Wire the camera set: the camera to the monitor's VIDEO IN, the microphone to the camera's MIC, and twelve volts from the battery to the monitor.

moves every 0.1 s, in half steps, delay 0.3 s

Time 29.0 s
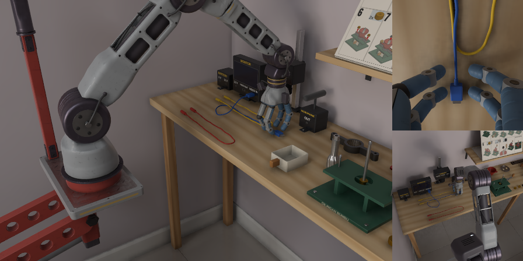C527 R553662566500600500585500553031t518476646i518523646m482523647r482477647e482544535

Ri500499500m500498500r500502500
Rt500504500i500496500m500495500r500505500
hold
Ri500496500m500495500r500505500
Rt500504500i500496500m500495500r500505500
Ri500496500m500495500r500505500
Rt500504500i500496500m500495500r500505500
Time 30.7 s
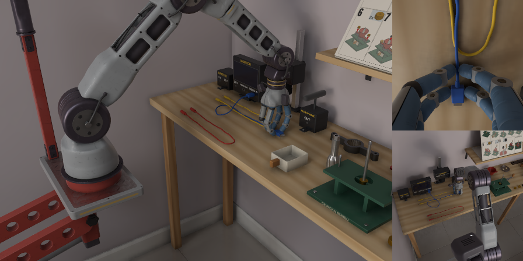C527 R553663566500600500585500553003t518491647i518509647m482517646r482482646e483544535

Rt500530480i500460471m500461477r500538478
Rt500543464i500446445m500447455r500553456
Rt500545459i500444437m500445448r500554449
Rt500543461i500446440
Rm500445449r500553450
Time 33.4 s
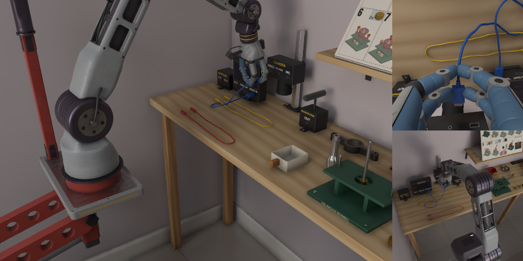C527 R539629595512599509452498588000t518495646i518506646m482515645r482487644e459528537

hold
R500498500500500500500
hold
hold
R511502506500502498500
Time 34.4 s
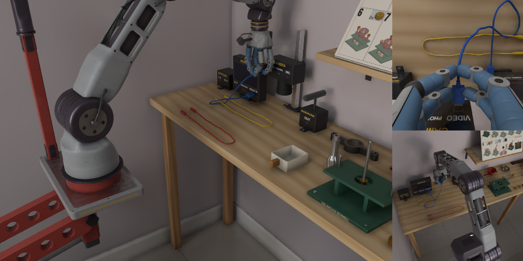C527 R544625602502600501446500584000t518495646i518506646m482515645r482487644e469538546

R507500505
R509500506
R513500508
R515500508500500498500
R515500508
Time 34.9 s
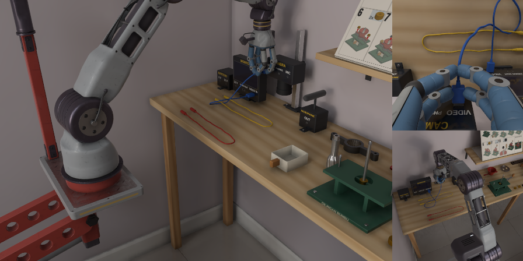C527 R546625603502600501446500584000t518495646i518506646m482515645r482487644e470540547

R517500509
R517500509
hold
hold
R506498503
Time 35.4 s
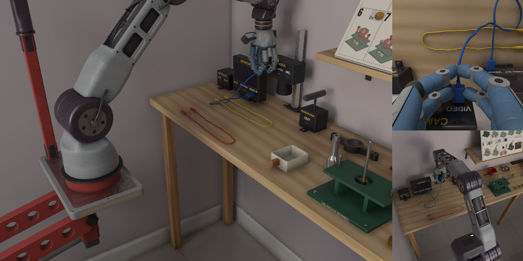C527 R547625604502600501446500584000t518495646i518506646m482515645r482487644e472541548

R502498500
R500500500
Rm500445449
hold
hold
R504498501
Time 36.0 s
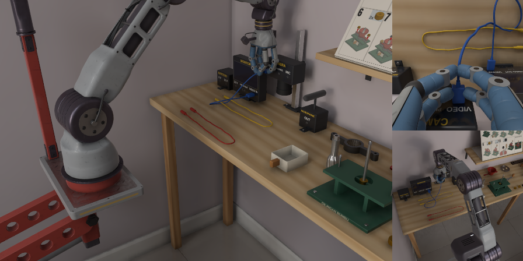C527 R547625604502600501446500584000t518495646i518506646m482515645r482487644e471541548

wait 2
Rt500539469i500447442m500446450r500552452
Rt500529481i500458467m500455472r500542474
Rt500504499i500486495m500484497r500514498
Rt500460507i500535507m500524507r500474508
Rt500439501i500558504m500553502r500446503
Rt500443497i500555502m500553499r500446499
Rt500471494i500536495m500537494r500463494
Rt500489496i500521494r500484495
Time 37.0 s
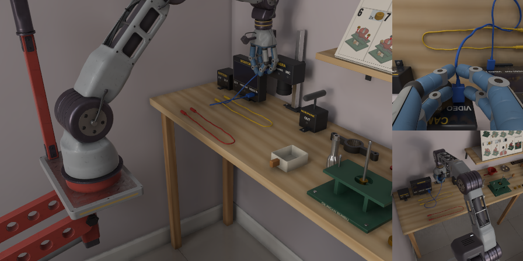C527 R548624604503600502446500584008t518485650i518509648m482518649r482483649e471541548

hold
Rt500497499i500506497
hold
R498498500t500505500i500499499m500499500r500501500
R492484499t500511500i500496500m500495500r500505500
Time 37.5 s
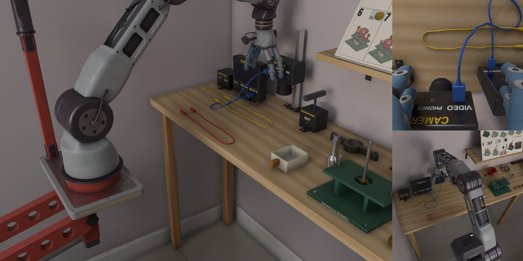C527 R548625604503600501446500584126t518427647i518572648m482573647r482427647e471541548

R486468498t500512500i500492500m500492500r500508500
R480454501508496491500t500510500i500490500m500490500r500510500
R477454506513490482500t500507500i500490500m500490500r500510500
R474460510519484473500t500505500i500490500m500490500r500510500
R477480515519480469500t500504500i500490500m500490500r500510500
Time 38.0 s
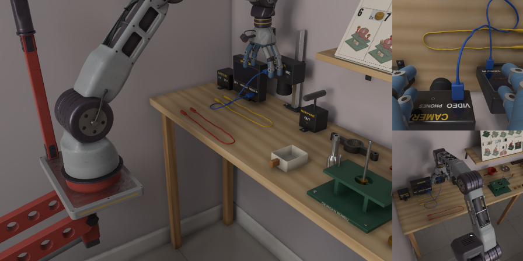C527 R546621604503600502446500584116t518436647i518568647m482568647r482432647e470539547

R479488517520478467500t500504500i500489500m500490500r500510500
R481494519520476467500t500505500i500489500m500490500r500510500
R481498519518476466500t500506500i500489496m500490497r500511497
R478502521513474468500t500507500i500489491m500490493r500511493
R476506524511472467500t500508498i500489487m500490488r500511488
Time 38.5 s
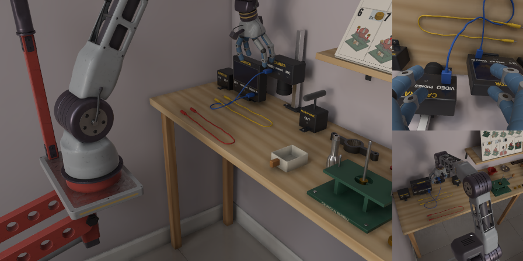C527 R541613607523596518435502576090t518446647i518552647m482552647r482448647e455527539

R476508526509472467500t500508495i500490488m500490487r500510487
R475510528507470469500t500508491i500490492m500490490r500509490
R473514532500468472500t500508488i500490496m500490495r500509495
R471516532496466477500t500509489i500490499m500490499r500510499
R466520535489466480500t500510493i500490500m500490500r500511500
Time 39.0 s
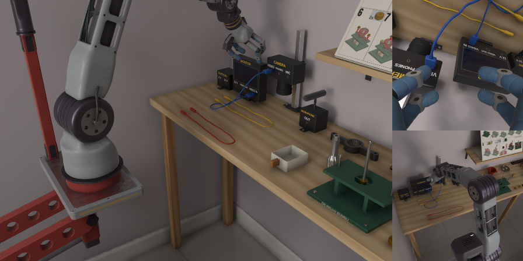C527 R536614613543583537421514560059t518458645i518533634m482534635r482466635e445521534

R466522533486466484500t500508497i500490500m500489500r500511500
R466526535484466485500t500506499i500495500m500495500r500505500
R468528535484466487500t500505500i500495500m500495500r500505500
R466532537484466487500t500506500m500496500r500504500
R466534533481468493500t500508500r500503500
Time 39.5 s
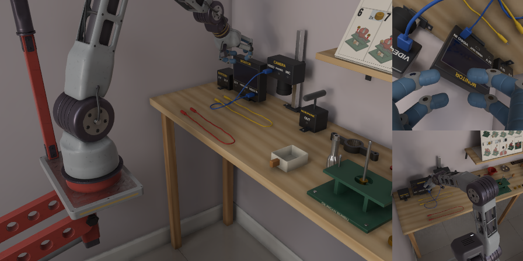C527 R529618622546576546412533534030t518472631i518518631m482519631r482481631e442521535

R467534531476470498500
R469534529473472504500t500505500
R471534528470472507500t500504500
R474536526470474511500t500504498i500492496m500492496r500508496
R476538526469476515500t500501500i500499500m500500499r500501500
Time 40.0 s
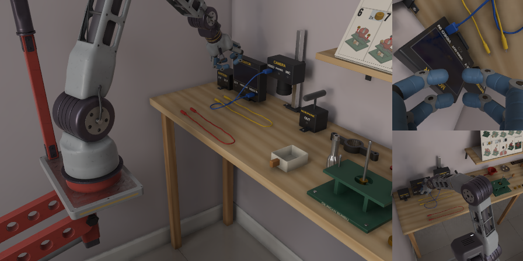C527 R520626630539580546410544501015t518482631i518513631m482513631r482487631e444523542

R478540525473476520500t500501501i500502501m500502501r500499501
R478542523474476522500t500500501i500504502r500496502
R480546521477480527500
R480552521479484529500
R483560518483490528500
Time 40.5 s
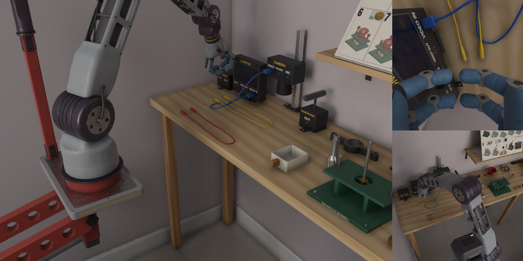C527 R512636637521593530409530471009t518486630i518511630m482511630r482489630e449530552

R484564514488496524500
R489556508493498517500
R495540503497500508500
R500518502
R500506500
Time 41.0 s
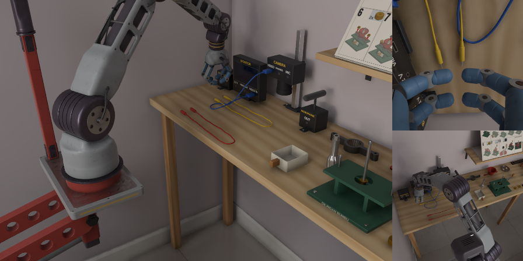C527 R507650641496599515410504457010t518487631i518513631m482513631r482487631e458543565

hold
hold
R498514502500498500500t500503500i500498500m500498500r500502500
R494530501t500502499i500498499m500497499r500503499
R494540501500498500500t500504498i500494497m500494497r500506497
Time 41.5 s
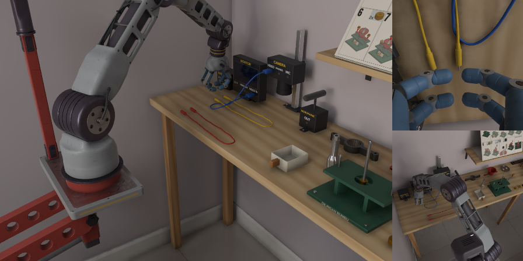C527 R506655641493599514410500456010t518487631i518513631m482513631r482487631e460546567

R496538499t500501500i500499500m500499500r500501500
R498534500t500502500i500497499m500497499r500503499
R498528500t500499501i500501501m500501501r500498501
R500520500i500501501m500501501
R500514500r500498501
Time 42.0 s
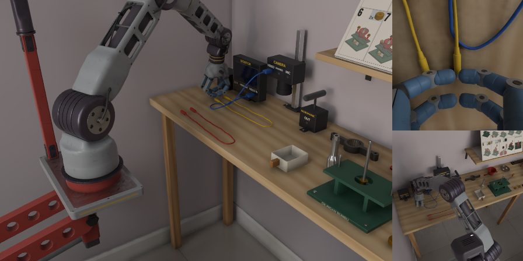C527 R505663642493599514411500455003t518490630i518509629m482509630r482491630e461548569

Ri500501501
hold
hold
R494502513
R485502530
R476502547
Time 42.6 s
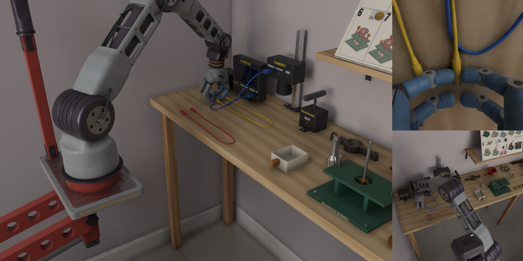C527 R505666641493599514411500455006t518489630i518511630m482510630r482489630e462550570

R473500552i500499500
R478500547t501501501
R484500534
R492502515
hold
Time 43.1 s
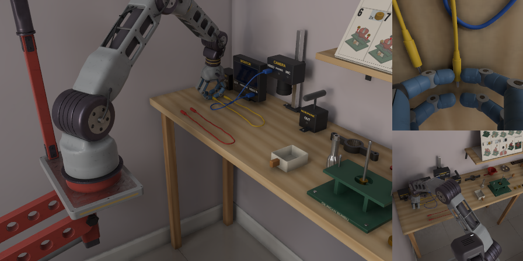C527 R501667649493599514411500455006t518489630i518511631m482510631r482489630e460553575

R500500500
Rt500500499i500498500
R500498500t500499499i500500499m500502500r500498500
R503482496498500500500t499495499i500504499m500506500r500495500
R506462489494500497500t499492499i500508499m500508500r500493500
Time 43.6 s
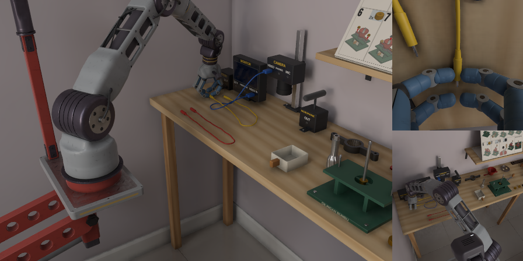C527 R499667654493599514411500455006t519489631i518511631m482510631r482489630e459555577

R517448468485500492500i500507500
R524452449478500488500t500497500i500504500
R524468449481500491500
R518486460489500494500
R512496478
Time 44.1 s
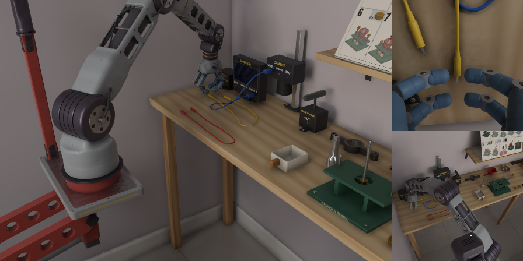C527 R500660651495599509411500455019t518482630i518517630m482517631r482483630e458552575

hold
hold
hold
R498520500500502500500
R498538498500504500500
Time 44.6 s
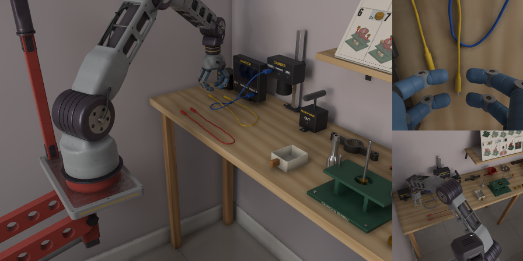C527 R505656642500600500411500455021t518481630i518518630m482518631r482482630e458549572

R499548496
R500542498500504500500
R500534498
R500524500
R500512500
R500508500
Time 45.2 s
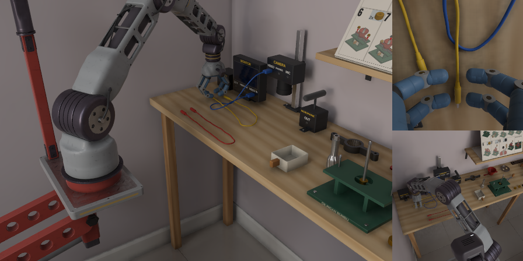C527 R504664642500600500410500457021t518481630i518518630m482518631r482482630e459552574

R500504500
hold
hold
hold
hold
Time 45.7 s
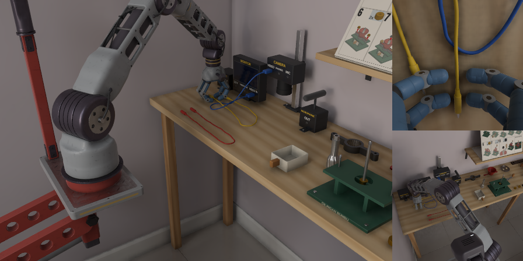C527 R504668642500600500409500458021t518481630i518518630m482518630r482482630e460553575

Rt500503500i500498500m500497500r500503500
Rt500506500i500496500m500495500r500505500
Ri500496500
Ri500496500m500495500r500505500
Rt500502500i500496500m500495500r500505500
Rt500503500i500496500m500495500r500505500
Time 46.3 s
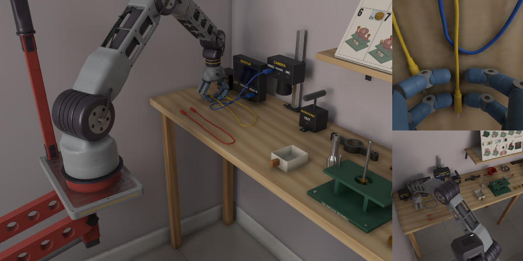C527 R504668642500600500409500458015t518486630i518516630m482515630r482485630e460553575

Rt500503500i500496500m500501500r500499500
Rt500504501i500496501m500501500r500499500
Rt500504501i500496501
Rt500504500i500495500
Rt500505500i500494500
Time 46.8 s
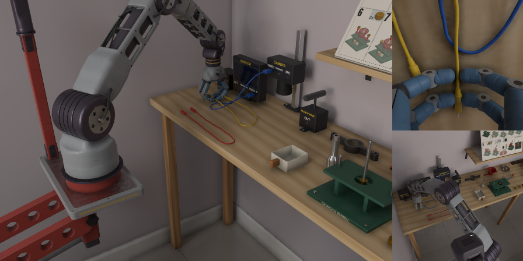C527 R504668642500600500409500458004t518490630i518510630m482512631r482488631e460553575

Rt500505499i500494499
Rt500503497i500494496m500495497r500505497
Rt500514488i500478483m500478486r500522486
Rt500523478i500467467m500468472r500532471
Rt500526474i500464460m500465465r500535465
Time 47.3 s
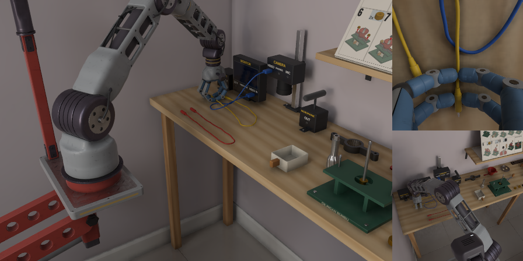C527 R505667642500600500409500458000t518493632i518508632m482512631r482488631e460553575

Rt500525476i500464462m500466466
Rm500466467r500535467
R500500500t499524477i500464463m500465466r500535466
Rt498524477i500463463m500464466r500536466
Rt497525475i500462460m500463465r500537465
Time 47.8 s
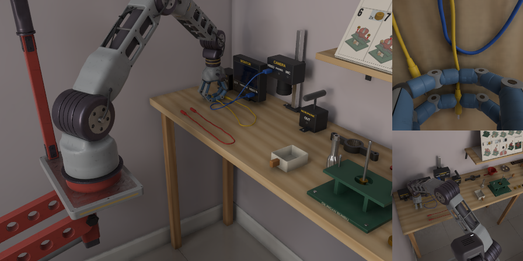C527 R504668642500600500409500458000t519496629i518506629m482509629r482491629e460553575

Ri500461461
Ri500461459r500537463
Rm500463463
hold
hold
hold
